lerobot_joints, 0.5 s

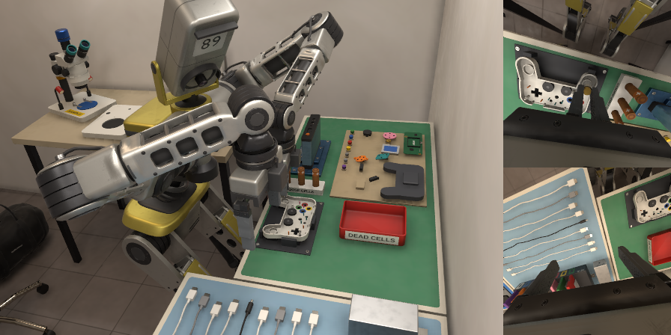R joints 158 60 -131 105 -56 103 -143, 354 -317 247, 0 0 -100, 0 100 0, 110. L joints 124 13 -108 125 -66 65 -71, 267 10 67, 0 0 -100, -14 99 0, 14. Torso joints 278. Base. Camera 607 -848 738, -37 75 -54, 92 39 -9
{"right_j1.pos": 158.2, "right_j2.pos": 59.8, "right_j3.pos": -130.8, "right_j4.pos": 104.7, "right_j5.pos": -56.0, "right_j6.pos": 103.5, "right_j7.pos": -142.8, "right_grip.pos": 100, "left_j1.pos": 123.5, "left_j2.pos": 13.4, "left_j3.pos": -108.2, "left_j4.pos": 124.7, "left_j5.pos": -66.4, "left_j6.pos": 65.4, "left_j7.pos": -71.5, "left_grip.pos": 12, "t1.pos": 278.0, "forward.pos": 0.0, "left.pos": 0.0, "turn_left.pos": 0.0}

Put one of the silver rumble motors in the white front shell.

{"right_j1.pos": 158.1, "right_j2.pos": 59.8, "right_j3.pos": -130.8, "right_j4.pos": 104.7, "right_j5.pos": -56.0, "right_j6.pos": 103.4, "right_j7.pos": -142.8, "right_grip.pos": 100, "left_j1.pos": 122.9, "left_j2.pos": 13.2, "left_j3.pos": -109.0, "left_j4.pos": 125.0, "left_j5.pos": -67.5, "left_j6.pos": 64.5, "left_j7.pos": -71.0, "left_grip.pos": 10, "t1.pos": 278.0, "forward.pos": 0.0, "left.pos": 0.0, "turn_left.pos": 0.0}
